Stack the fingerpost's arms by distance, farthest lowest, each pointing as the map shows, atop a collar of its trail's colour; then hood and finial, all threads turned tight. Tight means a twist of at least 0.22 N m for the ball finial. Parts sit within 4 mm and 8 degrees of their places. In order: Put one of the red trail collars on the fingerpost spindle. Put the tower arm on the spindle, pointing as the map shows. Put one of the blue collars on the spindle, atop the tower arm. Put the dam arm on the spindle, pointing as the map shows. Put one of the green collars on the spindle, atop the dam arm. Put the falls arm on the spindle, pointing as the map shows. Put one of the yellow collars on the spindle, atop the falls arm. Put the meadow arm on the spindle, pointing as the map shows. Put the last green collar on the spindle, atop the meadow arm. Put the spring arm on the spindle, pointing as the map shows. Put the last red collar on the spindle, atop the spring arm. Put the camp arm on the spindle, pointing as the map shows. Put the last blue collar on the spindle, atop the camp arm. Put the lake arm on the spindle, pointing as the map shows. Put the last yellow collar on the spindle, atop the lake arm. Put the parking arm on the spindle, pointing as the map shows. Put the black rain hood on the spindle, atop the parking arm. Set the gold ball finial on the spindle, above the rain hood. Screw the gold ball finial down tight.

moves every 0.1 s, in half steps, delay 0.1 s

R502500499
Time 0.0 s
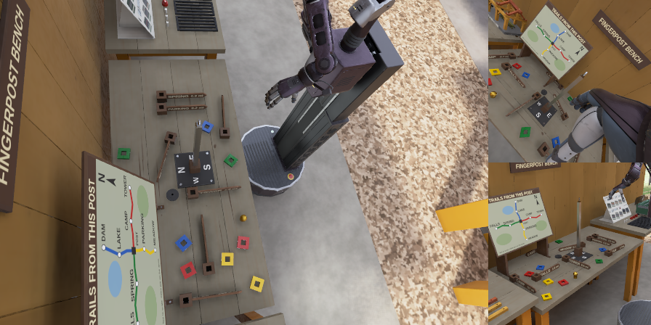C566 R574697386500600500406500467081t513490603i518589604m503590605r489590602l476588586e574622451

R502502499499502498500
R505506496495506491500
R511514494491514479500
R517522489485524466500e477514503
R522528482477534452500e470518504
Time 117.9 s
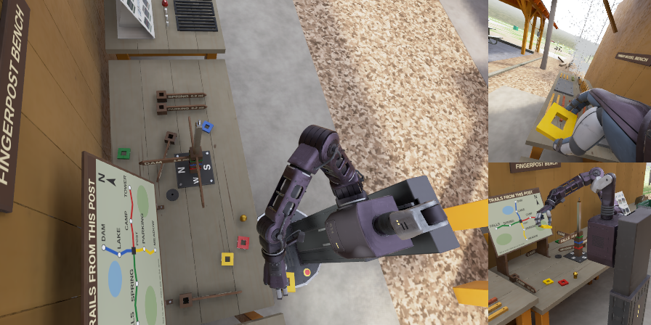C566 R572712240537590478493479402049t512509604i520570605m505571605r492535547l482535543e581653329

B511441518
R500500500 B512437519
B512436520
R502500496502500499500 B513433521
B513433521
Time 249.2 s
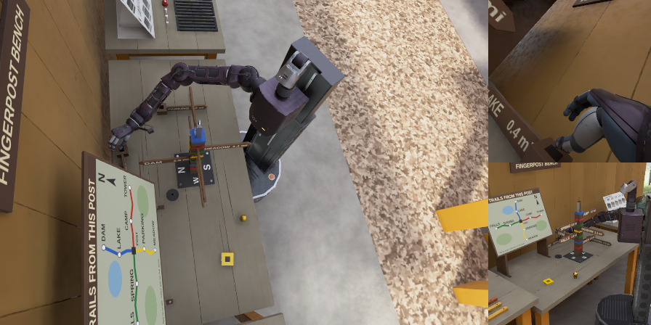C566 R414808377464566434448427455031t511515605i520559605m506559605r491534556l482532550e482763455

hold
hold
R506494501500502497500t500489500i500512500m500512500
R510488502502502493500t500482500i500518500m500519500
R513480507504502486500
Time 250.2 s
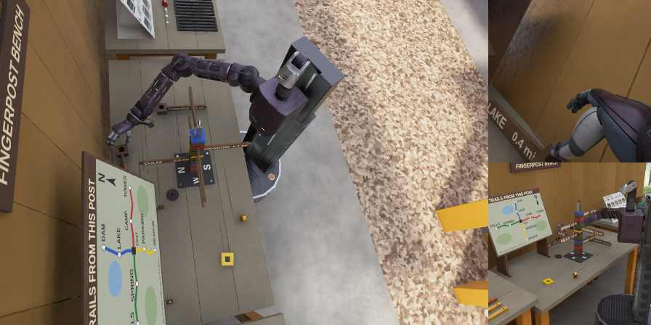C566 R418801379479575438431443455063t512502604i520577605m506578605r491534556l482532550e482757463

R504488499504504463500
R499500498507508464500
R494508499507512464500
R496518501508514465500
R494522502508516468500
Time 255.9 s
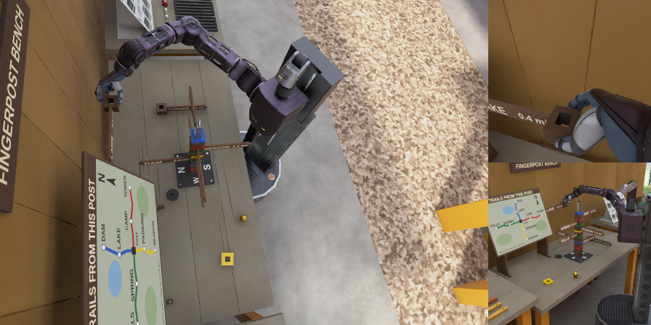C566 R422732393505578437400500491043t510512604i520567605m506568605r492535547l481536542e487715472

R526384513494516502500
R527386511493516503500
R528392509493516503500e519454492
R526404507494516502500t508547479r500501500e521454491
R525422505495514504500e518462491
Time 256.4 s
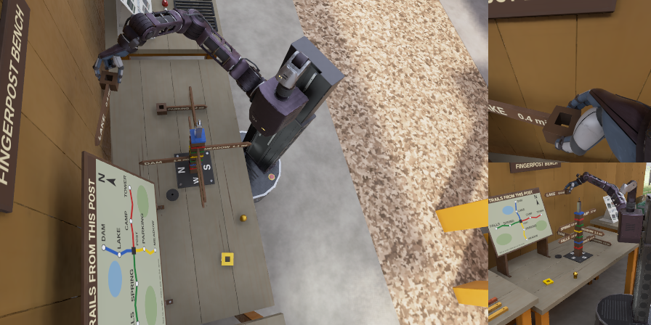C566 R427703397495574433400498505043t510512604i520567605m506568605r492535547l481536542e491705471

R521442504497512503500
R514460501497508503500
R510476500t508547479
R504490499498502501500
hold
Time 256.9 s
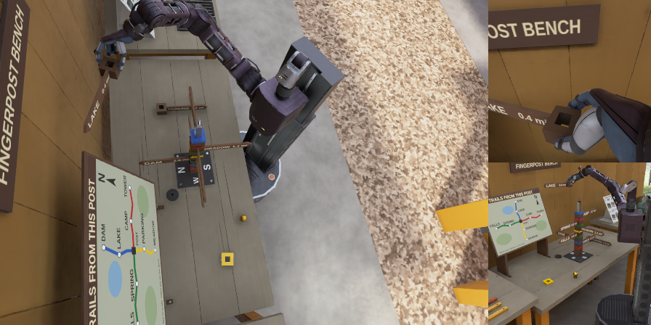C566 R431690398487572432401496514043t511512605i520567605m506568605r492536547l481536542e495698469

hold
R504498499
hold
Rt508547478 B499503498
B498509493
B498517487
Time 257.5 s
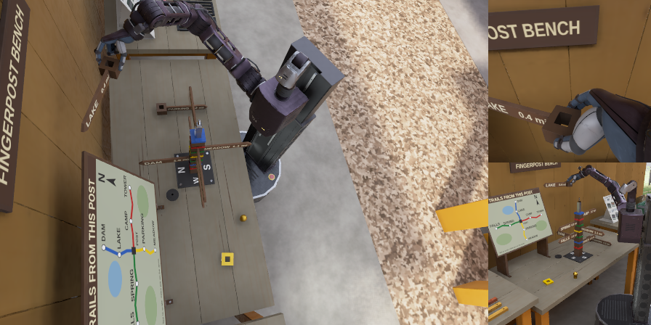C566 R431690398487572432401496515043t512512605i520567605m506568605r492536547l481536542e495698469

B497524482
B496531477
B495537472
B495542467
B494548463
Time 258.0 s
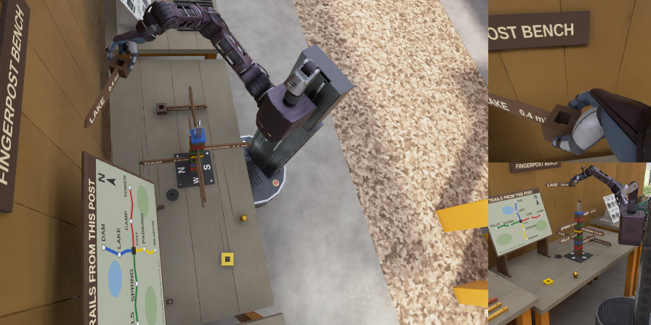C566 R440690400482572433403496522043t515512605i520568605m506568605r492536547l481536542e509698467

B494553459
B493558457
B493562453
Rt504547479 B493565450
B493568448
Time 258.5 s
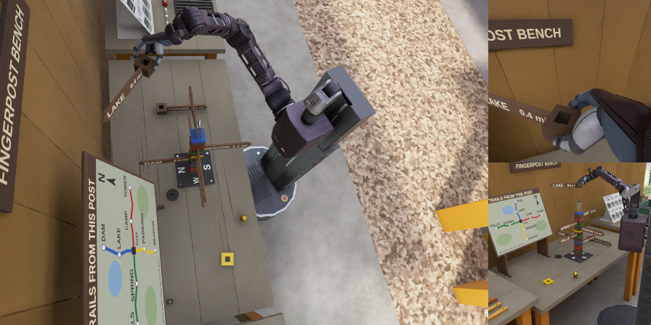C566 R460690404472572436407496537043t515512605i520568605m506568605r492536547l481536542e538698459

B492572445
B492573445
B493575443
B493574443
B493573444
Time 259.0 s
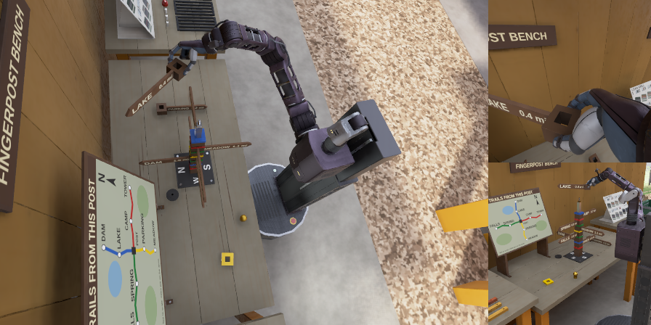C566 R485689404460572443416496555043t514512605i520568605m506568605r492536547l481536542e573698442

B492572445
B492571446
B493569447
B493566450
B493562453
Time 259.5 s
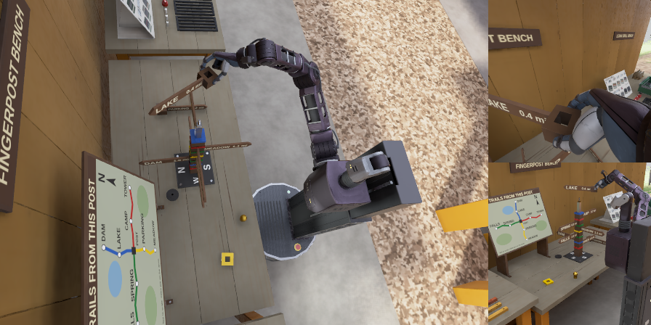C566 R511689399449572453429496570043t514512605i520568605m506568605r492536547l481536542e604698419

B493558456
B494553459
B494548463
Rt504547479 B495542468
B495537472
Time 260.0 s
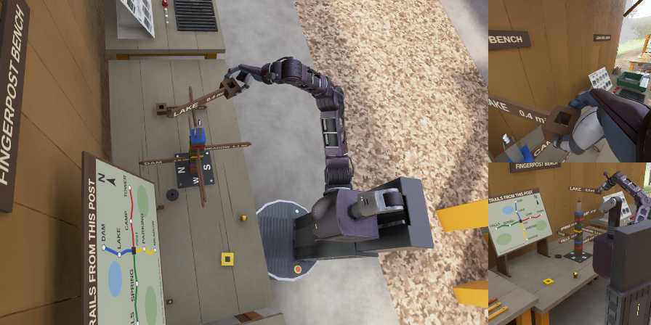C566 R529689391442572461441496581043t514512605i520568605m506568605r492536547l481536542e624698396

B496530477
B497524482
B498516488
B499509493
hold
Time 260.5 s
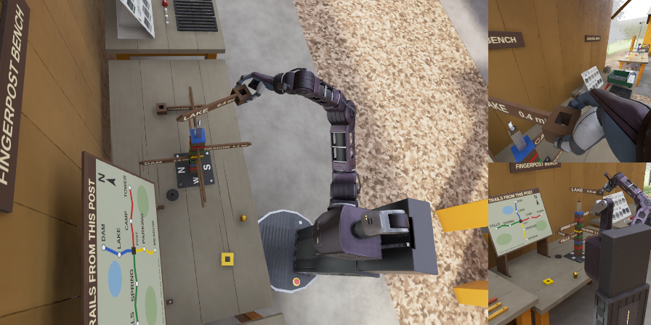C566 R538689386439572466448496585043t512512605i520568605m506568605r492536547l481536542e633698384

hold
hold
hold
hold
hold
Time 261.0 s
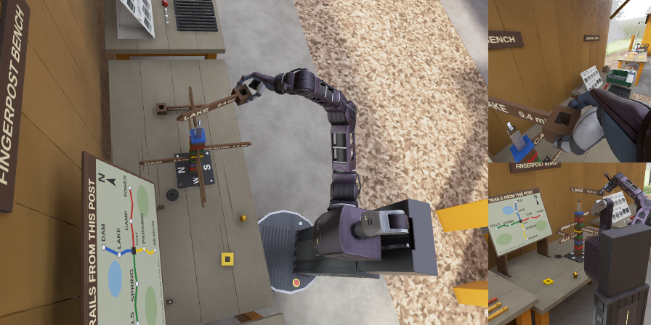C566 R538690386439572466448496585043t512512605i520568605m506568605r492536547l481536542e634698383

hold
R492496493500502500500
R481494487500506497500
R464492475500512497500
R447492466501516494500
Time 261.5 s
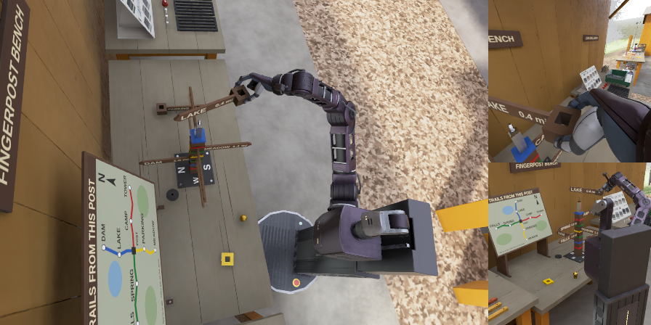C566 R536689385439573468450497587043t512512605i520568605m506568605r492536547l481536542e632697382

R429494457501520494500
R417496449501524492500
R416504444501526492500
R419512442502526493500
R436516449501522494500
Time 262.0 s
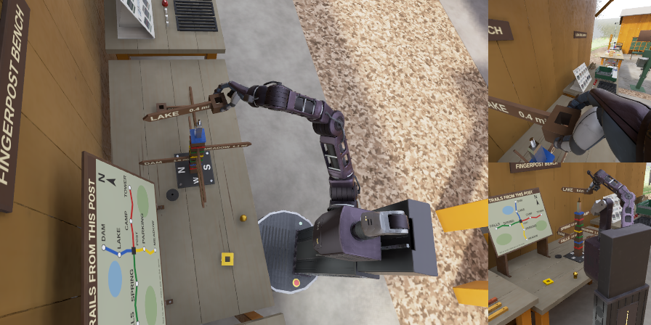C566 R516690373440577480468499595043t512512605i520568605m506568605r492536547l481536542e613689366

R450516458500516497500
R466514468500512497500
R475510476502508499500
R486506483500506500500
R493502488
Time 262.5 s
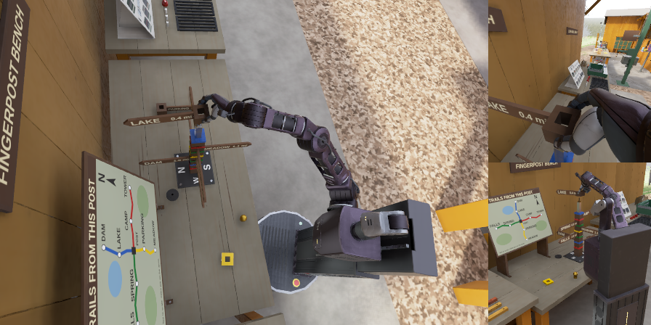C566 R505694365440579488480500598043t512512605i520568605m506568605r492536547l481536542e598690350

hold
hold
hold
R503508497501502507500e515492516
R505522496497504513500
R506534498
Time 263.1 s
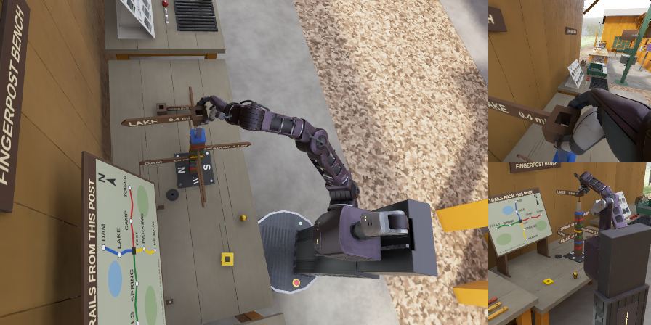C566 R504695364439578488481500598043t512512605i520568605m506568605r492536547l481536542e598690349

R506538498498500504500
R502532496
R502522496t507547479
R503514497
R503510497
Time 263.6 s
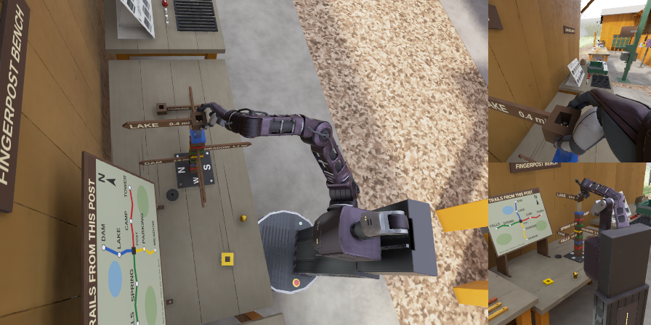C566 R504704364435575488482500598043t513512605i520568605m506568605r492536547l481536542e602691356

R503510497
R503514497
R503526497
R500538497
R500550497e505508516
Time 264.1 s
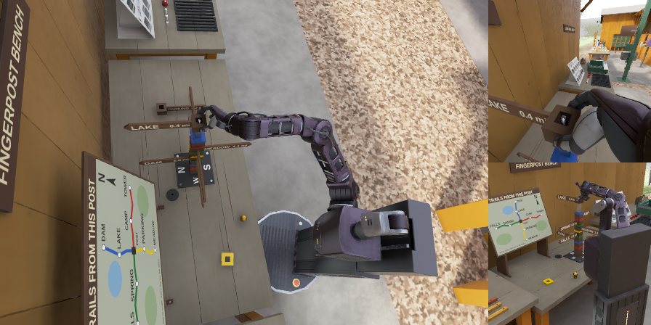C566 R504708364435575488482500598043t514512605i520568605m506568605r492536547l481536542e602692359

R500556497
R500554497
R500546497
R500534497
R500526497t503538487i498481496m499481495
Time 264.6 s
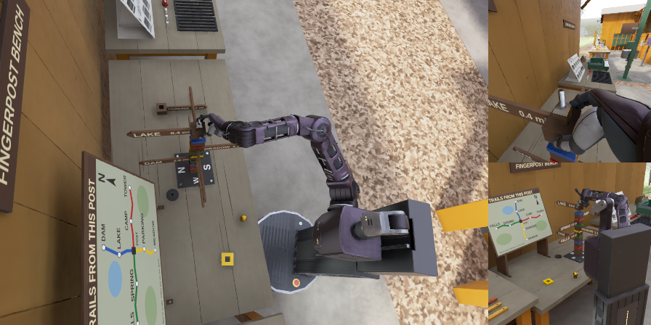C566 R504721364435575488482500598043t514512605i520568605m506568605r492536547l481536542e603695363

R500514497t501514498i499493499m500493499
R500508497t500499500i500501500m500501500
Rt501497500i500503500m500503500
Rt501496499i500505500m500505500
Rt501485498i500515499m500515499r500500503l500499503
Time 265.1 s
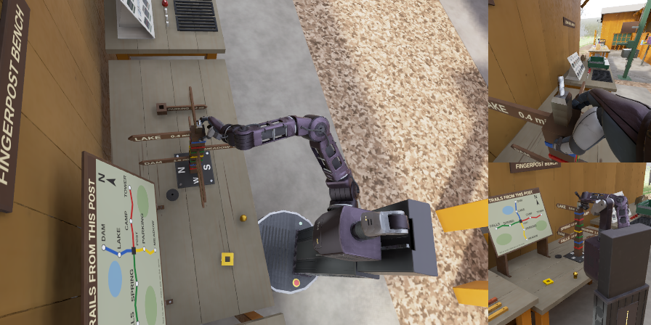C566 R504725364435575488482500598048t513509605i520570605m506570606r492536547l481536542e603696364

Rt500488499i500511500m500512500r500499503l501498504
Rt499494500i500504500m500504500r500498506l501497504
R507496499l500499503
R514490499r500500503l500500503
R524478501r500500502
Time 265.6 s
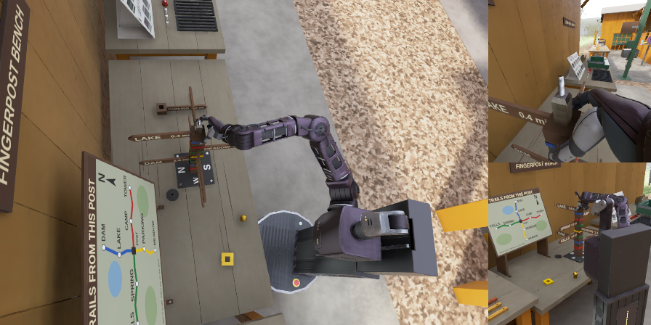C566 R505725364435575488482501598069t513498604i520580605m506580606r492534552l482533547e603696364

R534468504r500500502
R542468502500498500500l500500501
R547472495500496497500
R551484484501492494500
R557496469502486493500l501499501
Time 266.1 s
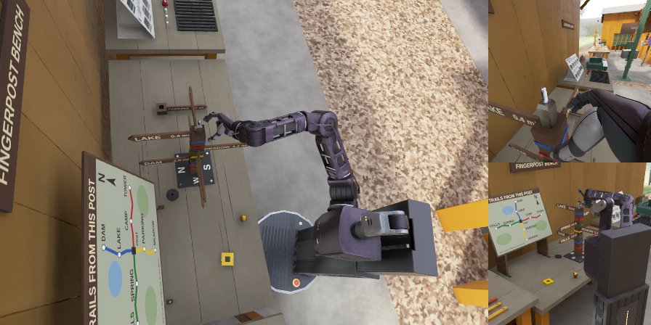C566 R513719365436576487481501598067t512499604i520579605m506579606r492534555l482533549e610693368

R562514452504478492500
R558532438504472489500
R546550427504470489500e520504515
R533564419503470487500e505504506
R526570417503470487500e491508502
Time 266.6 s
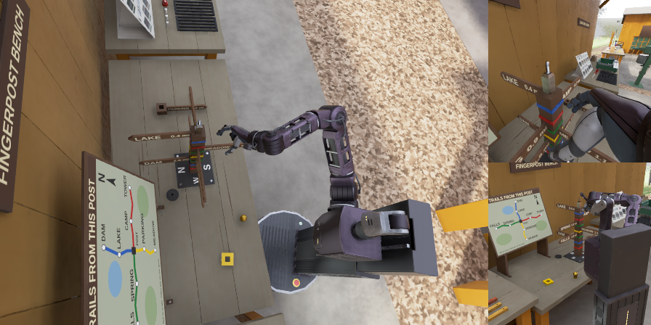C566 R527724353445580478462500593067t512499604i520579605m506579606r492534555l483532550e619693374

R521572418504470489500e483510498
R517574419505470491500e475510495
R516574418504470492500e468512490
R514576416504468492500e463514486
R516576418505468493500e459514482
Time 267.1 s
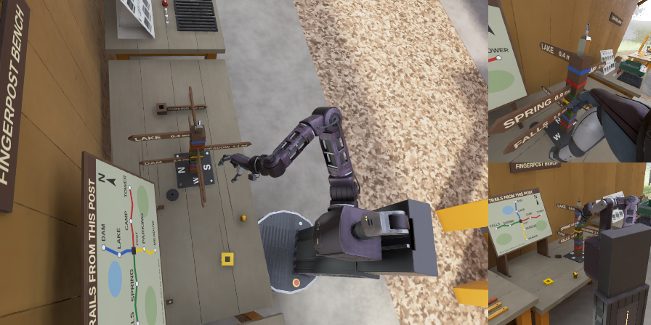C566 R533743332459586469439500580067t512499604i520579605m506579606r492534555l483532550e614696373

R516578418505468493500e454516475
R514578419505470493500
R514576419506470495500
R513576417506470495500
R516576418506470495500e442528457
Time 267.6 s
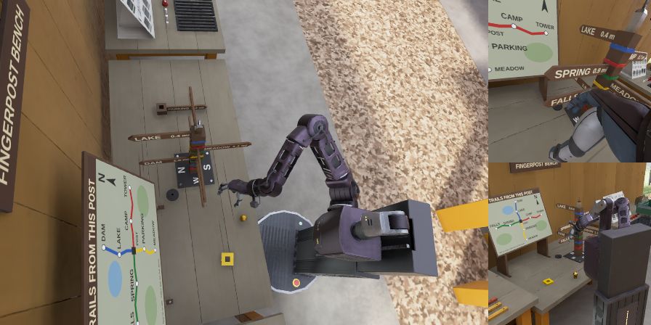C566 R537764311474589464420501560067t512499604i520579605m506579606r492534555l483532550e602700366

R514576419507470497500e442532451
R514578419507468497500e444538450
R513576417506470498500e445546444
R514576419507470499500e448548442
R516578418507470499500e451552439
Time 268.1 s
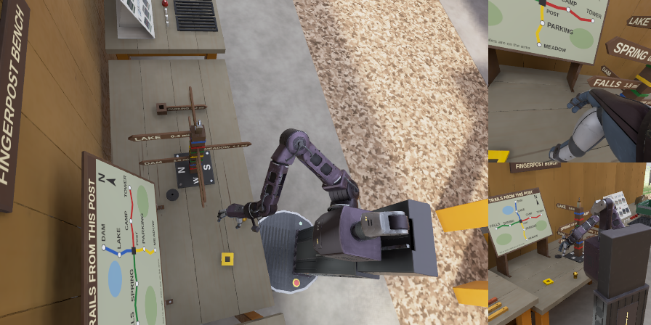C566 R541784290487592464407501537067t512499604i520579605m506579606r492534555l483532550e587709353

R514576419507470499500e457566447
R513574420507470499500e463588461
R512566429507474499500e472600471
R511556440506478501500e481594477
R511544453503482500500e489580486
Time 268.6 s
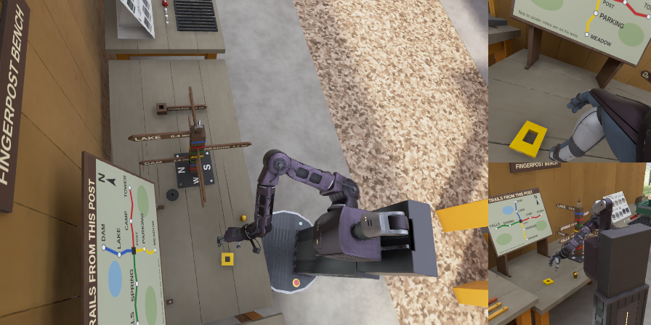C566 R545803270497595469401500511067t512499604i520579605m506579606r492534555l483532550e576728340

R508532465503486500500e496556488
R504522476503492500500
R503514485501496502500
R502506490500498500500
hold
